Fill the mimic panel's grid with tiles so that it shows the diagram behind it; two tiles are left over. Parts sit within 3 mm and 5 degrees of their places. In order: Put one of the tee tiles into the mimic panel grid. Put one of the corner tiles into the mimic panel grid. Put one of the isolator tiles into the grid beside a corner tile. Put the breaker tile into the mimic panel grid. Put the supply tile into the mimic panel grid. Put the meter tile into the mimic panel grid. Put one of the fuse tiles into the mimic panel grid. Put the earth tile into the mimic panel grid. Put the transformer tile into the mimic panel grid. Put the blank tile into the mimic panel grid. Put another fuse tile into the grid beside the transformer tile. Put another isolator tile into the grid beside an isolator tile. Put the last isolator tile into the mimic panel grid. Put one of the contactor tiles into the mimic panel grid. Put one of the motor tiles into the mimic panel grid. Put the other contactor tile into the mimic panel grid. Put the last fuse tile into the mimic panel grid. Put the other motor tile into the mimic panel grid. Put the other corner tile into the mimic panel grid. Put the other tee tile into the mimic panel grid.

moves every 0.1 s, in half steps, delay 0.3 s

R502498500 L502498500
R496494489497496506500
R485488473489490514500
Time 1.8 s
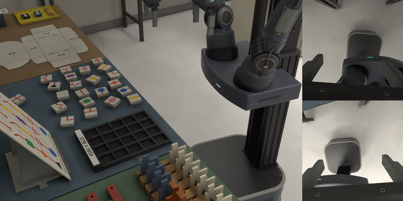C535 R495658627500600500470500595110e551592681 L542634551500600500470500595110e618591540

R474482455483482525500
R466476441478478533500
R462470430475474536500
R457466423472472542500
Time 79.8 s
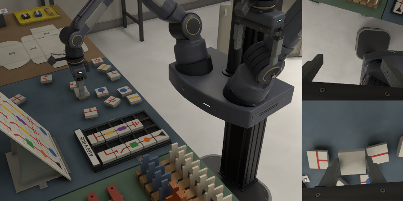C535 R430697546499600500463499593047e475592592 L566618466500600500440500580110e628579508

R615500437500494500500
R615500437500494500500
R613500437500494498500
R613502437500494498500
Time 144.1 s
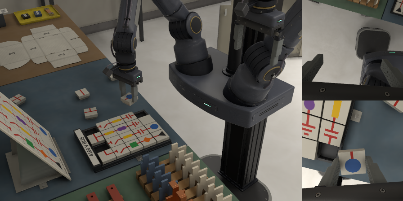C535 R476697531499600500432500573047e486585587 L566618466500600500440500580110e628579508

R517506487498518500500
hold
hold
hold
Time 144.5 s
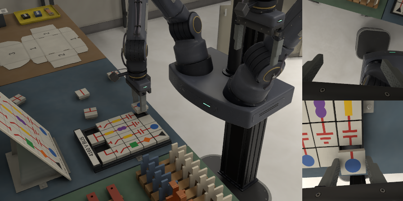C535 R483699524500600500452500588047e488585580 L566618465500600500440500580110e628579508

hold
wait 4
R500512502
R500524502
R500526502
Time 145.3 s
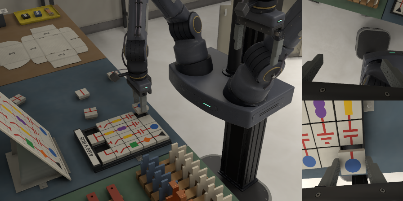C535 R483699524500600500453500588047e489585579 L566618466500600500440500580110e628579508

R502520502
R501514504
R502510502500500500510
hold
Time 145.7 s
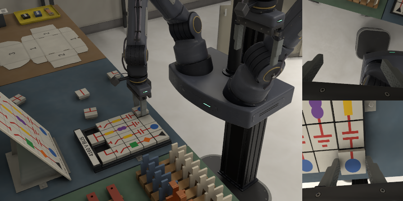C535 R483704524500600500453500588047e487587577 L566618465500600500440500580110e628579508

hold
hold
hold
hold
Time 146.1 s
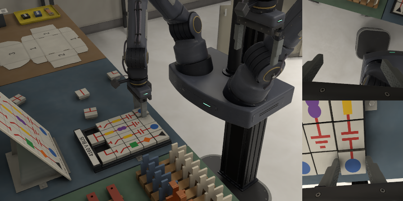C535 R483706524500600500453500588050e487588575 L566618466500600500440500580110e628579508

R500496502
R500484502
R499470504
R495464517
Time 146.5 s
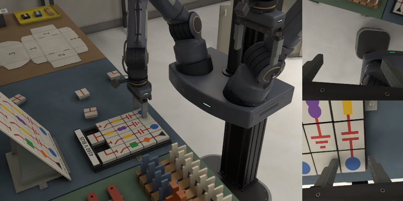C535 R483706524500600500453500588057e487588575 L566618465500600500440500580110e628579508

R488466534
R480474557
R470484578
R460492597
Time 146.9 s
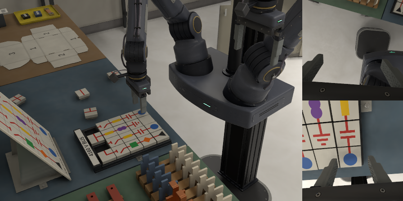C535 R482700526500600500453500588057e488586579 L566618465500600500440500580110e628579508

R456498610
R455500618500498500500
R455500616
R453498617
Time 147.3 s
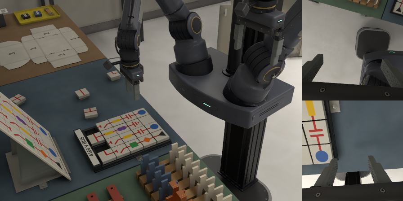C535 R475697543500600500453500588057e489582593 L566618466500600500440500580110e628579508

R453498616
R455502616
R455506614502498502500
R459510604
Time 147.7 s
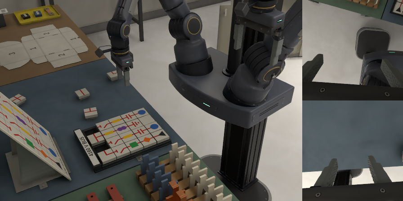C535 R463697571501600499453501588057e494579613 L566618466500600500440500580110e628579508

R463516591
R471520570
R482518545
R491510525
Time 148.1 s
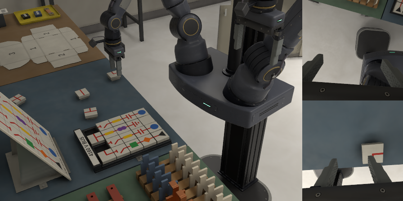C535 R454699594500600500452500588057e496579619 L566617466500600500440500580110e628579508

hold
hold
hold
hold
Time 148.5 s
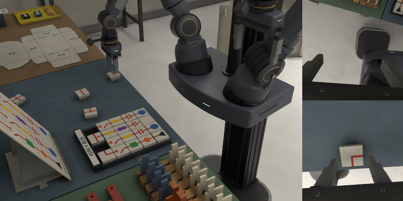C535 R451702600500600500452500588057e494581620 L566617466500600500440500580110e628579508

hold
R502500498
hold
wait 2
R502516500
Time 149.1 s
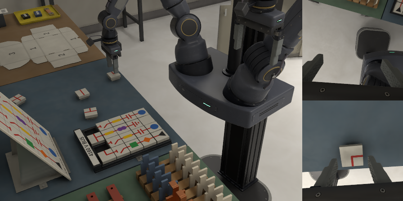C535 R451702600500600500452500588057e494581620 L566617466500600500440500580110e628579508

R502534498
R502534500
R500524500500500500480
R502510500
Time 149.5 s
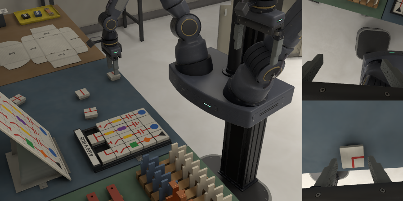C535 R452706600500600500452500588057e490582619 L566617466500600500440500580110e628579508

R502502500
hold
hold
hold
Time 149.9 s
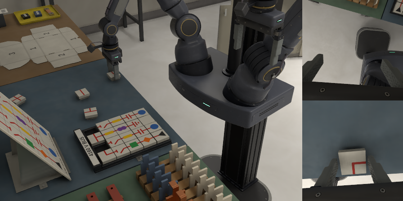C535 R452709600500600500452500588049e488584618 L566617466500600500440500580110e628579508

R502494502
R502476502
R500458498
R499454484500508500500
R498456465500516500500
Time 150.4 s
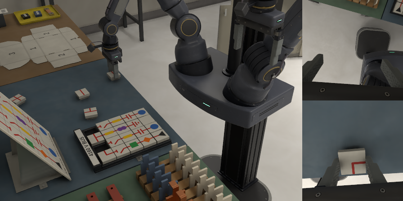C535 R451707600500600500452500588047e489583619 L566617466500600500440500580110e628579508

R494462440500528500500
R490472417498538500500
R486484394498548500500
R485494378500556500500
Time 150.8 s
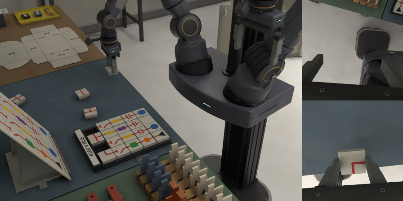C535 R451698592500600500463500593047e494580618 L566617466500600500440500580110e628579508

R486500374500558498500
R485500369498560500500
R486498374498560500500e469522421
R486498372500560500500
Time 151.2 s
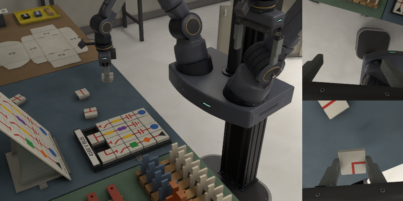C535 R448696571500600500496500600047e490581610 L566617466500600500440500580110e628579508

R484498373500560502500
R484498373498560502500
R484500375498560502500
R486504376500558500500
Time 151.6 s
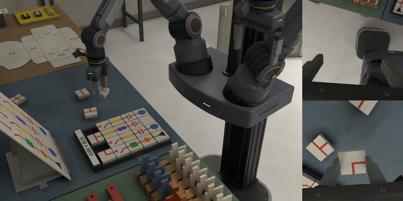C535 R444696543501600501539499592047e483586591 L566618466500600500440500580110e628579508

R486508386500554500500
R487510402498546502500
R490510429498536502500
R495510450498524500500
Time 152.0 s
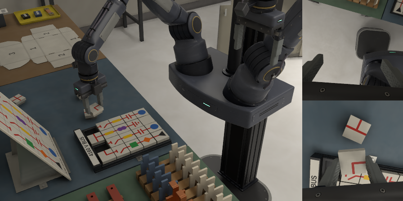C535 R441697515501600501575499567047e482595570 L566618466500600500440500580110e628579508

R496506477500512500500
R499502494
hold
hold
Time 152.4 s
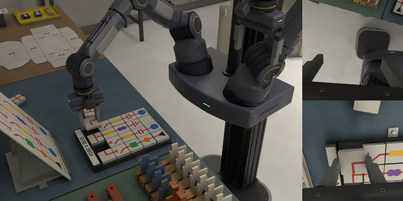C535 R439699500500600500588500547047e482605556 L566618465500600500440500580110e629579508

hold
hold
R499498504
R499498506
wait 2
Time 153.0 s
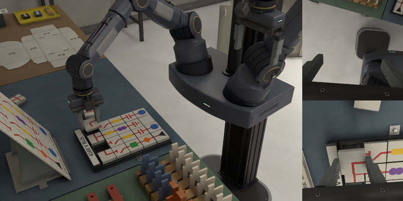C535 R439699500500600500588500547047e482605555 L566618465500600500440500580110e628579508

hold
R502512502
R502526502
R502526502
R500520502
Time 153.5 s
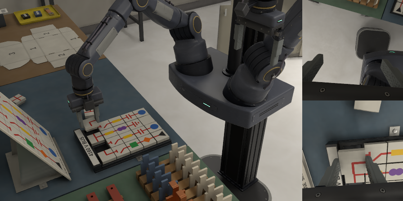C535 R439699500500600500588500547047e482605555 L566618465500600500440500580110e628579508

R502512502
R502508502498500500510
hold
hold
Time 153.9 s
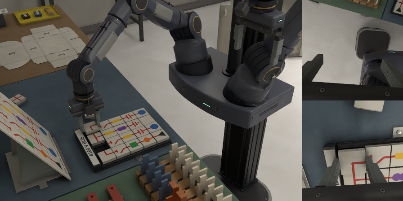C535 R439705501500600501588500547047e481607554 L566618465500600500440500580110e628579508

hold
hold
hold
R500496502
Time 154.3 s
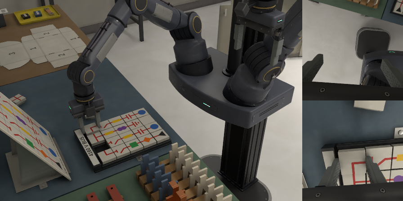C535 R439706501500600500588500547050e481607554 L566618466500600500440500580110e628579508

R500484502
R501470504
R500462510500490502500
R498466520500476500500
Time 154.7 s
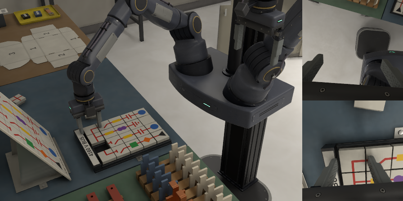C535 R439705501500600500588500547057e481607555 L566618465500600500440500580110e628579508

R496474534500458500500
R494484548500444500500
R494492558500430500500e478480553
R493498564500420500500e475484559
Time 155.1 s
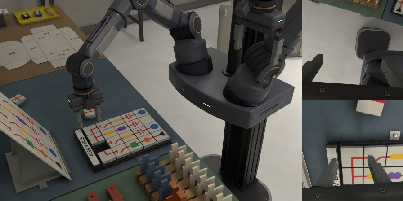C535 R439698503500600500582500557057e481602560 L566618465500600500440500580110e628579508

R492502568500414500500e477486561
R492504568500412500500
R493510562500422500500
R492516554500434500500
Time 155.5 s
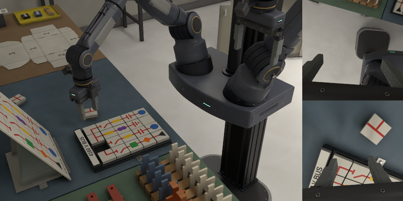C535 R437697516500600500540500592057e476598572 L566618466500600500440500580110e628579508

R495518540500448500500
R497518528500462500500
R499510516500482500500
hold
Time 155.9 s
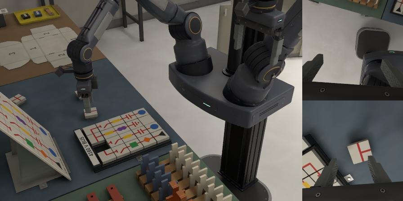C535 R435699527500600500491500600057e473597580 L566618466500600500440500580110e628579508

R502498500
hold
hold
hold
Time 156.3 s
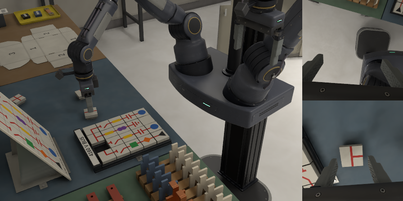C535 R435702530500600500474500597057e472598582 L566618466500600500440500580110e628579508

hold
R502498500
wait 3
R502518500
R500534500
R500534502
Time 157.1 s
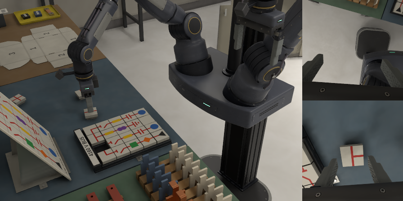C535 R435702530500600500474500597057e472598582 L566618466500600500440500580110e628579508

R500522502500500502480
R504510503
R502502502
hold
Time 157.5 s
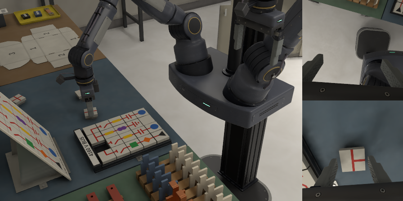C535 R435708530500600500474500597057e470601580 L566618466500600500440500580110e628579508

hold
hold
R502496500
R502478500
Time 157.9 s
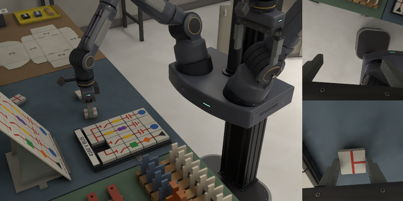C535 R435709530500600500474500597047e470601580 L566618466500600500440500580110e628579508

R502458498
R506452487500510500500
R511456472500524500500
R517464448500540498500
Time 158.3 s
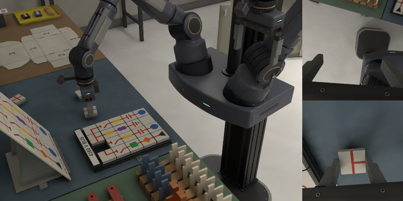C535 R435704530500600500474500597047e471599581 L566618466500600500440500580110e628579508

R524470425500556498500
R532482402500572500500
R535494393500580502500
R537500387500586500500
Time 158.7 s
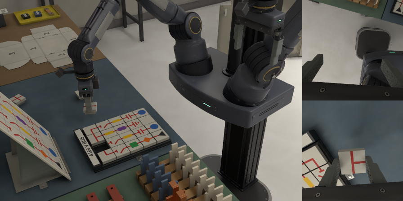C535 R438697519501600500503500600047e476597574 L566618466500600500440500580110e628579508

R536502391500586500500
R535506396500580500500e526550421
R530510410498570502500
R520512434498552500500
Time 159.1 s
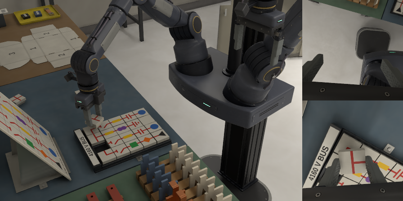C535 R446696495500600501560499580047e483604555 L566618465500600500440500580110e628579508

R516512456498536500500
R507508481500518500500
hold
R500498502
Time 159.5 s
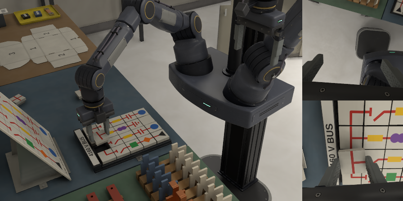C535 R451699479500600500587500549047e487614544 L566618465500600500440500580110e629579508

R500498502498500500500
hold
hold
hold
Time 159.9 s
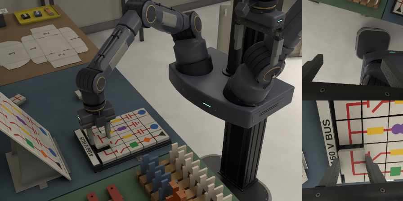C535 R451699478500600500588500547047e487615543 L566618465500600500440500580110e629579508

hold
R499498504
hold
R499498504
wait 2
R501512504
R502524502
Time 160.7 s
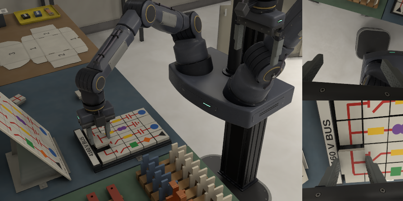C535 R451699478500600500588500547047e487614543 L566618465500600500440500580110e629579508

R502526502
R500518502500502502500
R499512504
R501508504500500500510
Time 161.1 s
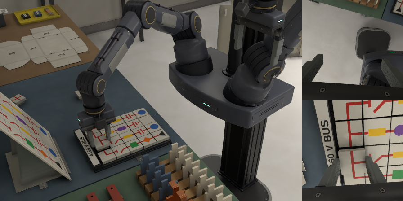C535 R451703478500600500588500547047e487616542 L566618465500600500440500580110e629579508

R502504502
hold
hold
hold
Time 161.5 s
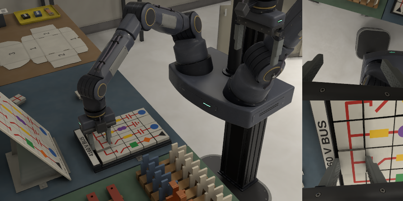C535 R451705478500600500589500546047e487617542 L566618465500600500440500580110e629579508

hold
R499496504
R499484504
R499468506
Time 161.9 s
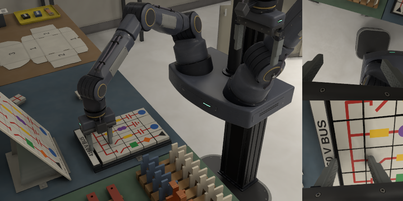C535 R451706478500600500589500546057e487617542 L566618465500600500440500580110e629579508

R499452518
R496440536
R491436561
R487440585
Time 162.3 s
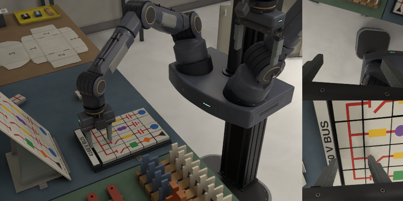C535 R451701479500600500589500546057e487615542 L566618465500600500440500580110e629579508

R483446609
R482452625
R481460629
R481468629
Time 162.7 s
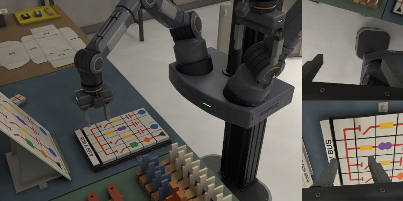C535 R448687497500600500589500546057e488598557 L566618465500600500440500580110e628579508

R484482615
R484494601
R489500575
R493500552
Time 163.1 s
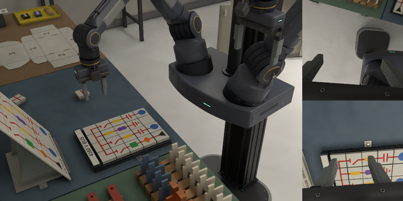C535 R444681523500600499589501546057e489586577 L566618466500600500440500580110e628579508

R497498526
hold
R502498502
hold
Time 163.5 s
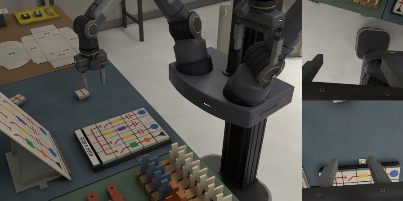C535 R442681535500600500589500546057e489583584 L566618466500600500440500580110e628579508

hold
hold
hold
hold
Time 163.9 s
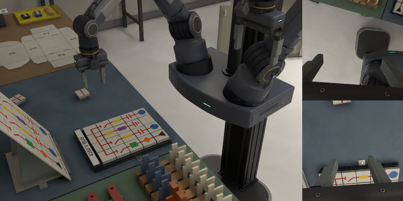C535 R442681535500600500589500546057e489583584 L566618466500600500440500580110e628579508

hold
hold
hold
hold
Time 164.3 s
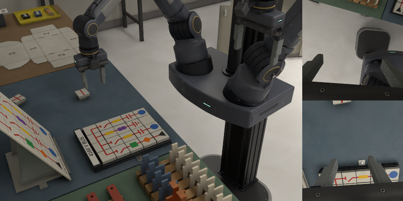C535 R442681535500600500589500546057e489583584 L566618466500600500440500580110e628579508

done
